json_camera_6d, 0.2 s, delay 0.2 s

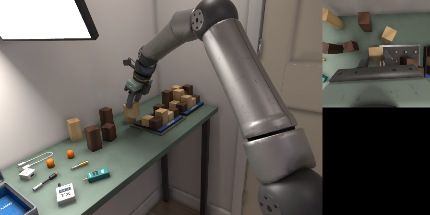R -118 -16 972, -33 76 56, 54 -34 77, 39. Base. Camera 462, -5 -93 -37
{"arm": {"position": [-0.118, -0.016, 0.972], "rotation": [-0.774, -0.558, 0.299, 0.540, -0.336, 0.772], "gripper": 0.039}, "base": [0.000, 0.000, 0.000]}

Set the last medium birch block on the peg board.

{"arm": {"position": [-0.078, -0.062, 1.017], "rotation": [-0.749, -0.570, 0.337, 0.583, -0.325, 0.745], "gripper": 0.029}, "base": [0.000, 0.000, 0.000]}
